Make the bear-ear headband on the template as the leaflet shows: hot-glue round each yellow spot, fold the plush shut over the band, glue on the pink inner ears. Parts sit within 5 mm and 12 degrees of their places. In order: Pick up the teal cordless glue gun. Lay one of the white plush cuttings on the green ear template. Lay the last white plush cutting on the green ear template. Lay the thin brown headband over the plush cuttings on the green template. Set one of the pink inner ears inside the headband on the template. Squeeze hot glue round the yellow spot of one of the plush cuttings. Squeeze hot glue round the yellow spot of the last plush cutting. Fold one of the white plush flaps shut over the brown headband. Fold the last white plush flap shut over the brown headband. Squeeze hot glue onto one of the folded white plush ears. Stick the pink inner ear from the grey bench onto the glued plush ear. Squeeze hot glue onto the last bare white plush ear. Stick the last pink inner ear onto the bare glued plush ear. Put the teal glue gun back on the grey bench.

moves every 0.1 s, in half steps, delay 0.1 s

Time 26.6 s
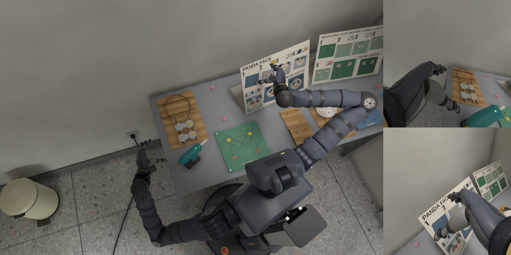C567 R580783442449565556566487574096t515488623i521606624m504606625r487607622l472604602e667752386 L454805353553564555565511425096t515512623i521394624m504394625r487393622l472396602e457844264

hold
R500496500 L500496500
R500486500e500486500 L500486500e500486500
R500472500e500470500 L500472500e502472499
R500458500e500460500 L500460500e500460500
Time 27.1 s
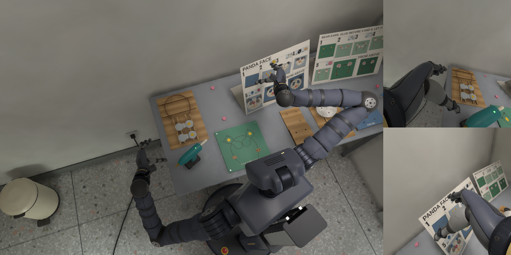C567 R580780442449565556566487574096t515488623i521606624m504606625r487607622l472604602e667749386 L454802353553564555565511425096t515512623i521394624m504394625r487393622l472396602e457840264

R501450497e501456497 L500450500e494454502
R500448500e501454497 L500446500e493450503
R500452500e499456498 L499452498e498454501
R500458500e500458500 L502460499e502458499
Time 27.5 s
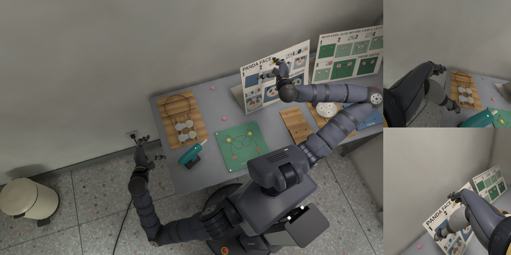C567 R580769442449565556566487574096t515488623i521606624m504606625r487607622l472604602e667740385 L453791353553564555565511425096t515512623i521394624m504394625r487393622l472396602e456830264

R500460500e500458500 L502460499e502460499
R500460500e500458500 L500460500e502460499
R500458500e500458500 L500456500e500458500
R500458500e500458500 L500458500e500458500
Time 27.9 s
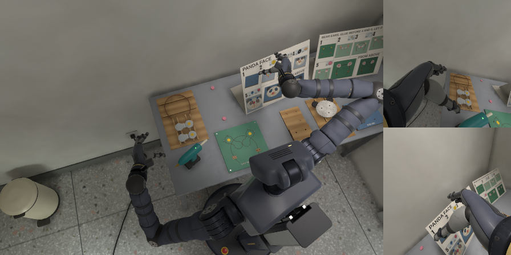C567 R580760442449565556566487574096t515488623i521606624m504606625r487607622l472604602e667731385 L454782353553564555565511425096t515512623i521394624m504394625r487393622l472396602e456821264

R500460500e500460500 L500460500e502460499
R500458500e500458500 L500458500e500458500
R500458500e500458500 L500458500e500458500
R500464500e501460502 L500464500e504462499
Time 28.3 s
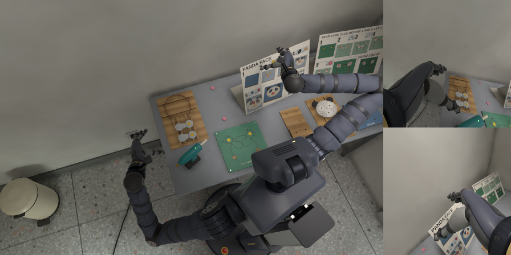C567 R580751442449565556566487574096t515488623i521606624m504606625r487607622l472604602e667722385 L454773353553564555565511425096t515512623i521394624m504394625r487393622l472396602e456812264

R500478500e500470504 L500478500e509474496
hold
R500498500 L500498500
hold
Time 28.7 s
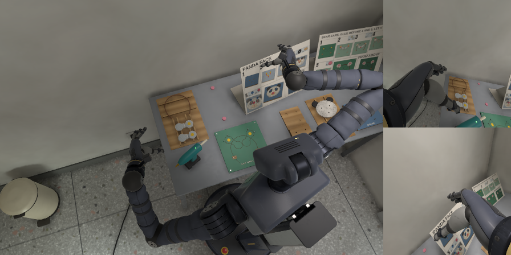C567 R580749442449565556566487574096t515488623i521606624m504606625r487607622l472604602e667718386 L454771353553564555565511425096t515512623i521394624m504394625r487393622l472396602e457809264

hold
hold
B499500500
B493500498
B482500495
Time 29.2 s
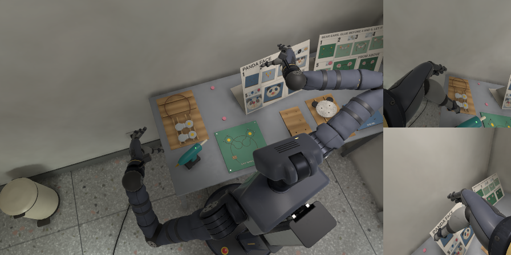C567 R580748441449565556566487574096t515488623i521606624m504606625r487607622l472604602e668718385 L454771353553564555565511425096t515512623i521394624m504394625r487393622l472396602e458809263

B470500491
B459500487
B450501484
B443501482
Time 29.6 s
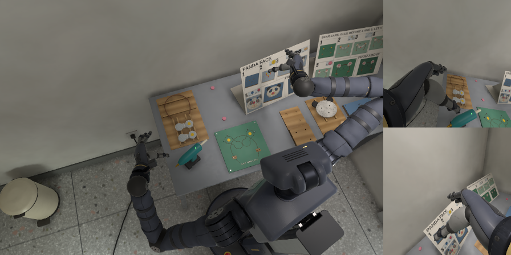C567 R592748430451565558568487572096t515488623i521606624m504606625r487607622l472604602e680718368 L463771345555564554563510423096t515512623i521394624m504394625r487393622l472396602e466809254

B437501482
B434501482
B433501480
R503498497 B435501480
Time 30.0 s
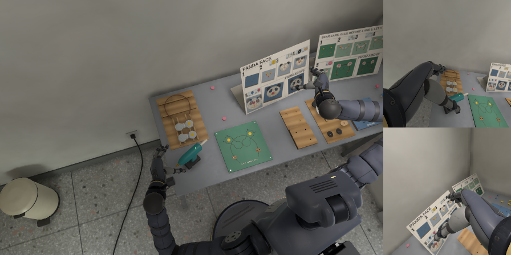C567 R615748406454565560572487569096t515488623i521606624m504606625r487607622l472604602e699718339 L481770328558564551559511420096t515512623i521394624m504394625r487393622l472396602e479809237

R500500500 B439501482
B446501484
B454501487
B464501490
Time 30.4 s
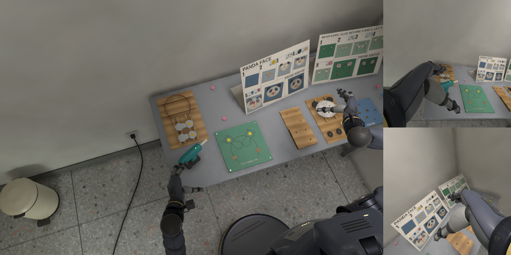C567 R635748382457565563575487565096t515488623i521606624m504606625r487607622l472604602e715718313 L498770312560564548554511417096t515512623i521394624m504394625r487393622l472396602e489809222

B475500494
B487500497
hold
hold
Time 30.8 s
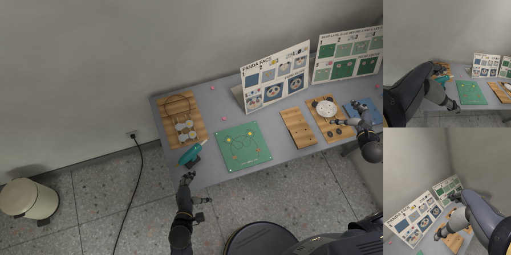C567 R642748373458565564576487563096t515488623i521606624m504606625r487607622l472604602e719718305 L503770305561564547553511416096t515512623i521394624m504394625r487393622l472396602e492809217

hold
hold
hold
hold
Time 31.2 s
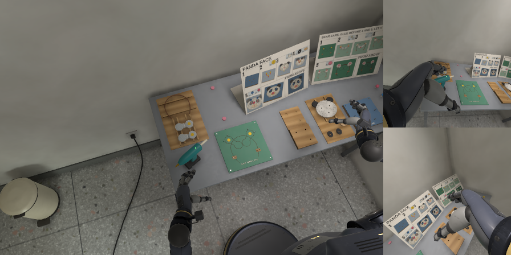C567 R641748374458565563576487563096t515488623i521606624m504606625r487607622l472604602e719718305 L503770306561564546553511416096t515512623i521394624m504394625r487393622l472396602e492809217

R500500500
hold
hold
hold
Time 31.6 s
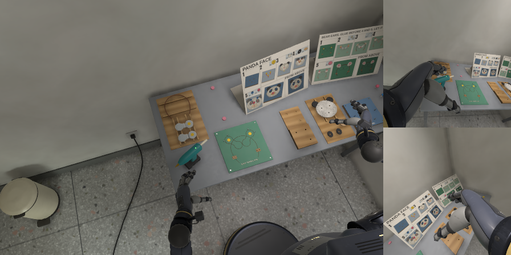C567 R642748374459565563576487563096t515488623i521606624m504606625r487607622l472604602e719718305 L503771306561564546553511416096t515512623i521394624m504394625r487393622l472396602e492809217

hold
hold
hold
hold
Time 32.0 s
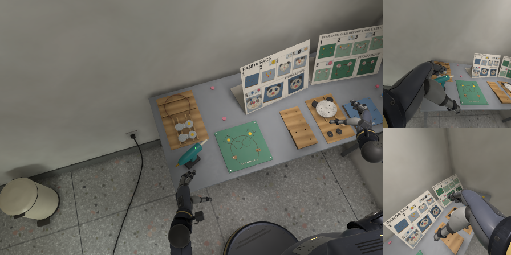C567 R642748374458565563576487563096t515488623i521606624m504606625r487607622l472604602e719718305 L503770306561564546553511416096t515512623i521394624m504394625r487393622l472396602e492809217

hold
L500518522497494508500t500492501i500508501m500508500r500508500l500506503
L502536547492488516500t500489501i500512501m500512500r500512500l500509505
L505550567489482526500t500492501i500507501m500511500r500511500
L505554576486478534500t500495500i500504500m500505500r500505500l500501501
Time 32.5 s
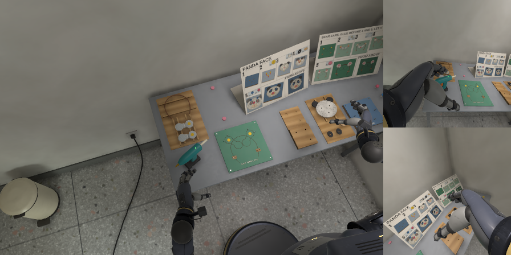C567 R642748373459565564576487563096t515488623i521606624m504606625r487607622l472604602e719718305 L502776313553570547557512418085t515503624i521404626m504403625r487403622l472402606e492808220

L505554578487478538500t500495501i500502500m500501500r500502500l501502501
L507552575489478541500t500486501i500508500m500502500
L509550570489480543500t500497500i500501500m500501500
L510550567489480543500t500490500i500504501m500504500
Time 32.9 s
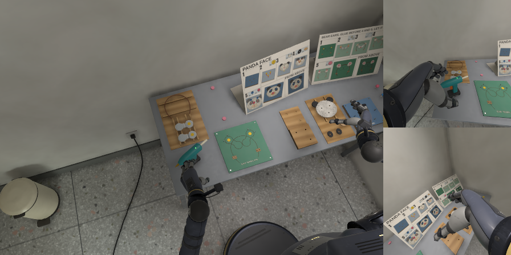C567 R642748374459565564576487563096t515488623i521606624m504606625r487607622l472604602e719718305 L503788329524586545564521426071t515494625i521410626m504407625r488406622l473405607e492807232

L511550565492482544500t500507499i500497500m500499500
L512552562495482547500m500499500
L512556558500484548500
L511558554501486545500
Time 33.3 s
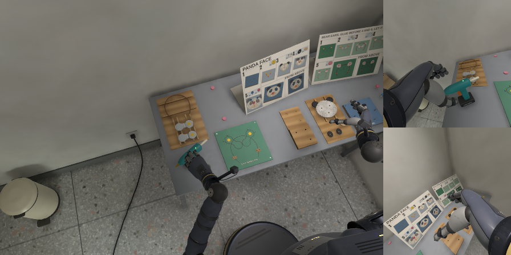C567 R642748374459565563576487563096t515488623i521606624m504606625r487607622l472604602e719718305 L503799342488590542564539433076t515498625i521408626m504407625r488406622l473405607e498809243

L503558544502488538500
L496550534503492529500
L497532519502496516500
hold
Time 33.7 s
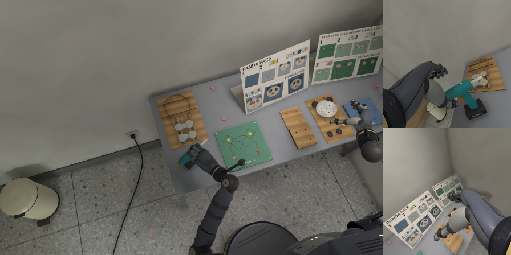C567 R642748374459565563576487563096t515488623i521606624m504606625r487607622l472604602e719718305 L503810351463583541556555438078t515499624i521407626m504407625r488406622l473405607e503812246

hold
hold
L497500499
L496504501t500495500i500503500m500504500r500504500l500504501
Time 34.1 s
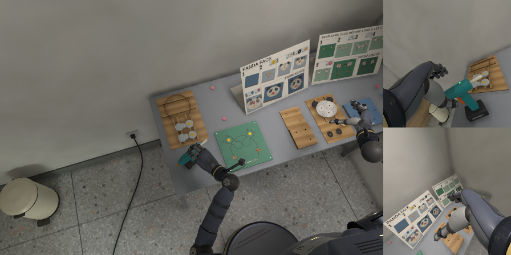C567 R642748374458565563576487563096t515488623i521606624m504606625r487607622l472604602e719718305 L503811351462583541556556439078t515499624i521407626m504407625r488406622l473405607e503813246

L493518509m500505500r500505500l500504502
L489532515500498500500t500495500i500504500m500505500r500505500l500504501
L486538519500496500500i500503500m500503500r500503500
L487540520t500492500i500503500
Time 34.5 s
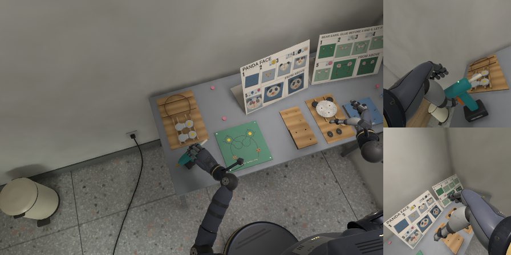C567 R642748374458565563576487563096t515488623i521606624m504606625r487607622l472604602e719718305 L501815353462583541557556439069t515495624i521411626m504411625r488411622l473410609e505814247

L484538519t500499500
L483536516t500501500l500500501e501500502
L484532515e499498503
L487528512
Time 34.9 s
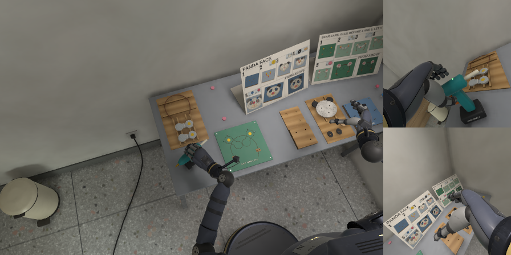C567 R642748374458565563576487563096t515488623i521606624m504606625r487607622l472604602e719718305 L497823357461583540557556440065t515493624i521413626m504412625r488412622l473410609e505814247

L492516507
L499506503
Ll500499500
hold
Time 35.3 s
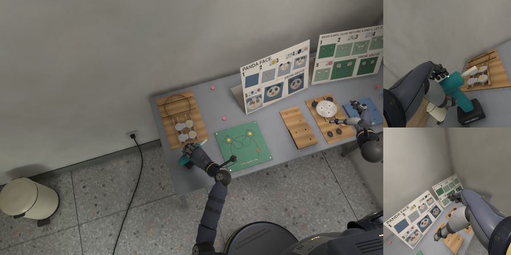C567 R642748374458565563576487563096t515488623i521606624m504606625r487607622l472604602e719718305 L496826359461583540557556440066t515493624i521413626m504412625r488412622l473410609e506814247

Lt500496500i500503500m500504500r500504500l500504500
Lt500495500i500504500m500505500r500505500
Lt500495500i500504500m500505500r500505500l500504500
Lt500495500i500504500m500505500r500505500l500504500
Lt500496500i500504500m500505500r500505500l500505500
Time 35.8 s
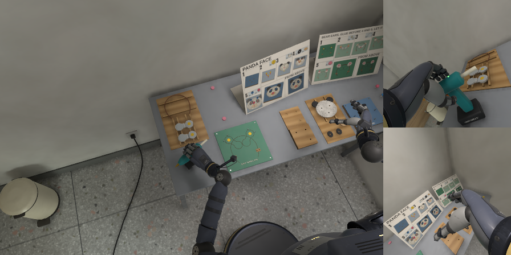C567 R642748374458565563576487563096t515488623i521606624m504606625r487607622l472604602e719718305 L496826359461583540557556440057t515489624i521417626m504417625r488417622l473415609e506814247

Lt500496500i500504500m500505500r500505500
Lt500496500i500505500m500505500r500505500l500504500
Lt500496500i500505500m500501500r500505500l500505500
Lt500496500i500506500m500499500r499500500
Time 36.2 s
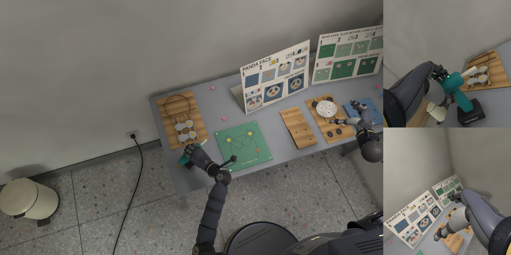C567 R642748374458565563576487563096t515488623i521606624m504606625r487607622l472604602e719718305 L496826359461583541557556440047t515484624i521422626m504423626r488423622l473421609e506814247

Lt500496500i500506500m500499500r500499500l500504500
Lt500496500i500501500l500505500
Lt500496500
Lt500496500l500505500
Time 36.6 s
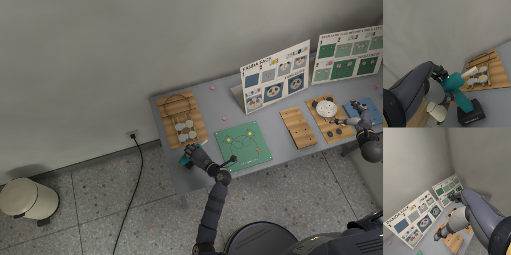C567 R642748374458565563576487563096t515488623i521606624m504606625r487607622l472604602e719718305 L496826359461583541557556440041t515479624i521424626m504422626r488422622l473428609e506814247

Lt500496500l500505500
Lt500494499i500506499m500502500r500501500l500499500
Lt502478494i500515497m500507499r500503500
Lt504463485i499522494m500511497r500505499
Lt504460482i499525493m500511496r500506499l500502500
Lt504460482i499526492m500512496r500506499l500503500
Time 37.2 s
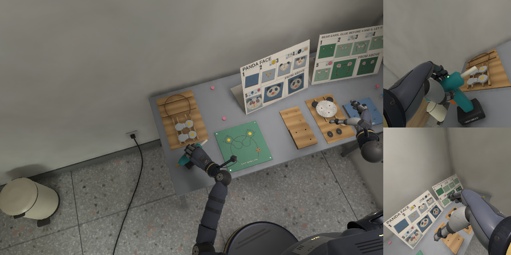C567 R642748374458565563576487563096t515488623i521606624m504606625r487607622l472604602e719718305 L496826359461583540557556440036t516475624i521425625m504424625r487423622l473427609e506814247

L500498500t504461483l500504500
hold
Lr501506499
hold
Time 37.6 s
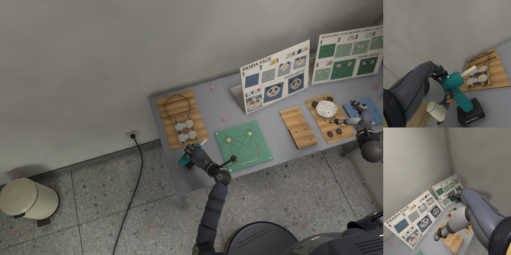C567 R642748374458565563576487563096t515488623i521606624m504606625r487607622l472604602e719718305 L496826359461583540557556440036t516475624i520425625m504424625r487424621l472429609e506814247

L500496500
L500482500
L500462500
L500436500t502460482i500526493m501511497l500499500
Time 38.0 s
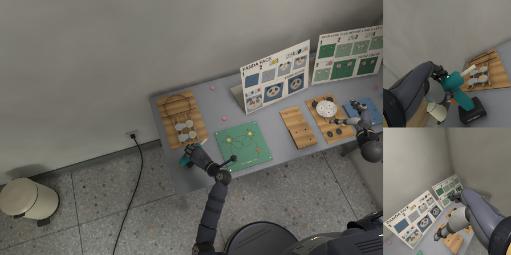C567 R641748374458565563576487563096t515488623i521606624m504606625r487607622l472604602e719718305 L496823359461583540557556440035t517475624i520425625m504425625r488425621l473431609e505813248

L503420497500504500500
L506420493497520499500e462468498
L513430488496538500500e445460477
L520444481496550500500l500501500e438458458
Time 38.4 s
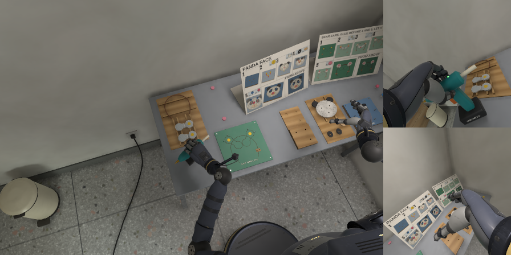C567 R642748374458565563576487563096t515488623i521606624m504606625r487607622l472604602e719718305 L498808358468584544548554431035t517475624i521425625m504425625r488425621l473429609e498807248

L528456474495558498500
L533462469497558497500
L535460469499556496500
L537460468501554497500
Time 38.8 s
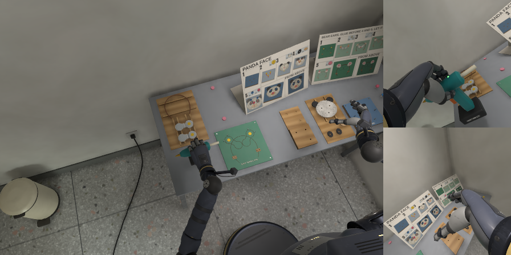C567 R641748374458565563576487563096t515488623i521606624m504606625r487607622l472604602e719718305 L505799352489586550517552416035t517475624i521425625m504425625r488425621l473430609e486798237

L537460468503552497500
L537456468506548498500t501459482
L535452469506542498500
L535454469506536498500
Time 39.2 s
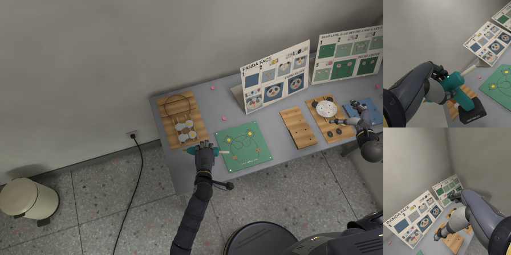C567 R641748374458565563576487563096t515488623i521606624m504606625r487607622l472604602e719718305 L514791346507584553488554417035t517476624i521426625m504425625r488425621l473430609e478787229

L530458473506530498500
L517474484504518499500
L507490495
hold
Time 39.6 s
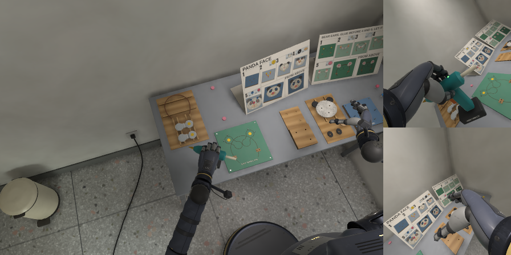C567 R642748374458565563576487563096t515488623i521606624m504606625r487607622l472604602e719718305 L518785342516583554477556421035t517476624i521426625m504425625r488425621l473430609e476782226

hold
B500500502
B502500509
Lt500459482 B504500519
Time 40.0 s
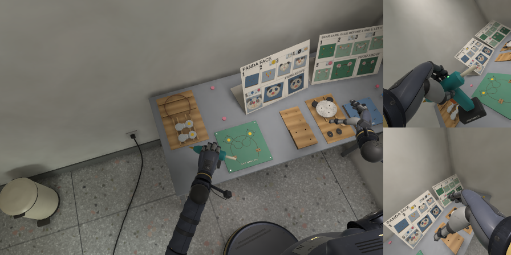C567 R640748374458565563576487564096t515488623i521606624m504606625r487607622l472604602e718718306 L517785342515583554478556420035t517476624i521426625m504425625r488425621l473430609e476782225

B507500529
R494500502 L495500498 B509500539
B510500548
R497500499 B512501556
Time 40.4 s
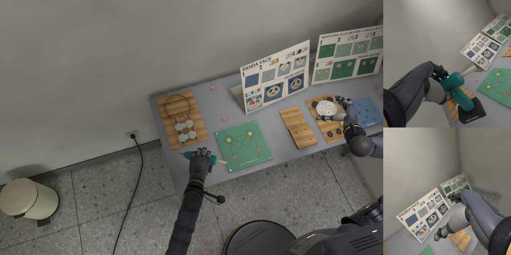C567 R622748380451565558568487572096t515488623i521606624m504606625r487607622l472604602e707717321 L503785334509583555487556418035t515476624i521426625m504425625r488425621l473430609e475782213

B514501563
L499496498 B515501568
R498500501 L497498499 B516501573
R497500499 B517501578
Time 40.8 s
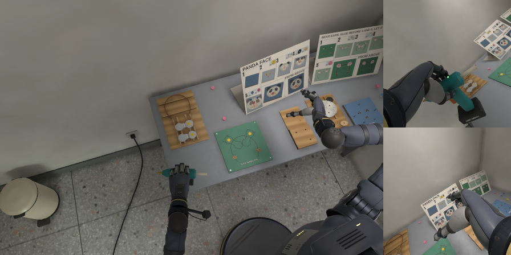C567 R588748384441565547553487584096t515488623i521606624m504606625r487607622l472604602e683717343 L481785316498583556503556417035t515476624i521426625m504425625r488425621l473430609e477782192

B518501581
B518502582
B518502583
B518502581
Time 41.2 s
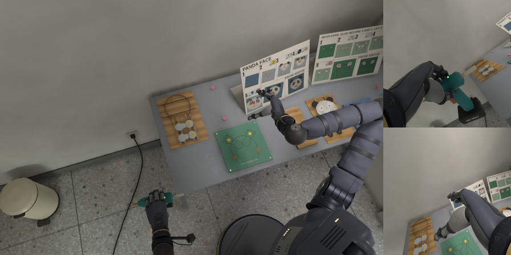C567 R546749380431565531531487594096t515488623i521606624m504606625r487607622l472604602e648717363 L459785288485583554523556420035t515476624i521426625m504425625r488425621l473429609e486782167

B518501578
R502498499 Li499525493l501501500 B517501575
B515501572
B514501566
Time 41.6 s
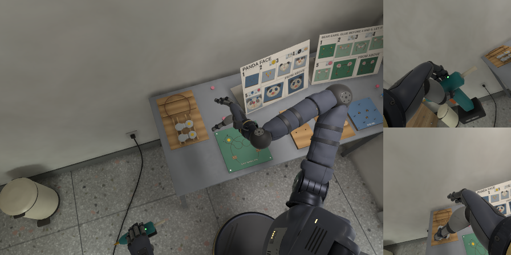C567 R510748368426565515509487599096t515488623i521606624m504606625r487607622l472604602e613717374 L445785258473583549540556428035t515476624i521426625m504425625r488425621l473429609e499782146

B513501558
R504498500 B511501550
B509501542
R505500502 L503496503 B507501533
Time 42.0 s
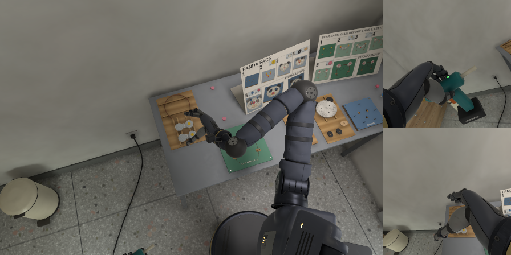C567 R487748355424565504494487599096t515488623i521606624m504606625r487607622l472604602e588717377 L440785236466583544551556435035t515476624i521426625m504425625r488425621l473429609e510782134

B505501523
B503501513
R505500502 L501496504 B504501503
L501498504 B513500490
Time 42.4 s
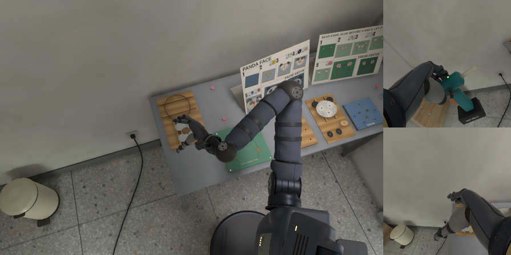C567 R480748350424565500489487599096t515488623i521606624m504606625r487607622l472604602e580718377 L439785230464583543554556437035t515476624i521426625m504425625r488425621l473429609e513782131

B527500475
R493502505 B541499461
L487504505 B551498452
B556498448
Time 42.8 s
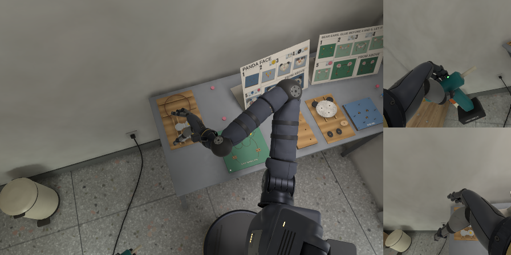C567 R476748362424565507498487599096t515488623i521606624m504606625r487607622l472604602e577718380 L423785246468583546548556433035t515476624i521426625m504425625r488425621l473429609e487782142

L500498504 B555498451
B547498456
B535499465
R509496496 B520499481
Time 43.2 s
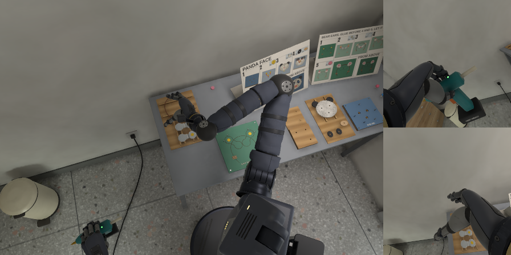C567 R470749380426566516510487599096t515488623i521606624m504606625r487607622l472604602e575718384 L404786271474583549539556427035t515476624i521426625m504425625r488425621l473429609e455782159

R509496494
L509492490
L507494491
R501498497
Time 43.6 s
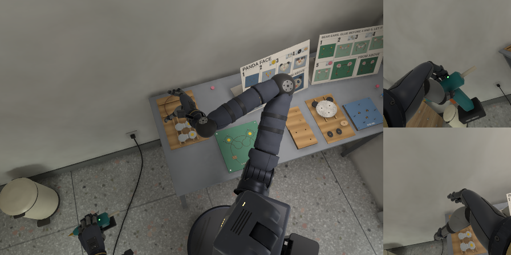C567 R472748381426565518512487598096t515488623i521606624m504606625r487607622l472604602e575718384 L404785273474583550538556427035t515476624i521426625m504425625r488425621l473429609e453782160

Lt502459482m500510498l500502499
hold
hold
hold
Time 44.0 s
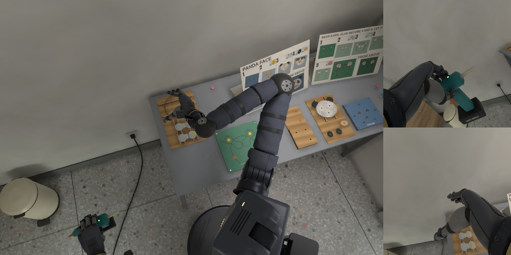C567 R471749381426565517512487598096t515488623i521606624m504606625r487607622l472604602e574718384 L403785273474583550538556427035t515475624i521426625m504425625r488425621l473430609e453782160

hold
R499502498498500501500
R496512495492498501500
R494522490482498503500
